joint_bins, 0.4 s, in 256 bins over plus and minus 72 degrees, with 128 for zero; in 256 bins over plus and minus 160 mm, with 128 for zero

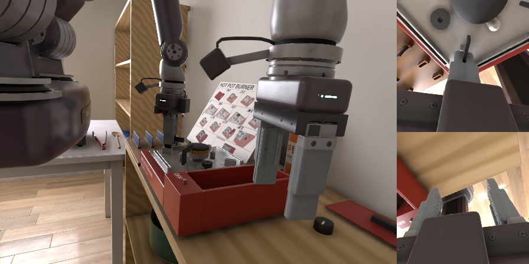R joints 23 2 44 102 0 31 -8, 350 -313 149, 0 0 -100, -26 -97 0, 69. L joints -20 30 10 127 0 14 -25, 346 87 102, -1 0 -100, -71 -71 0, 3. Torso joints 721. Base. Camera 158 -492 262, 41 88 -22, 91 -41 7

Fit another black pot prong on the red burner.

128 128 128 128 128 128 128 187 128 128 128 128 128 128 128 41 128 128 128 128
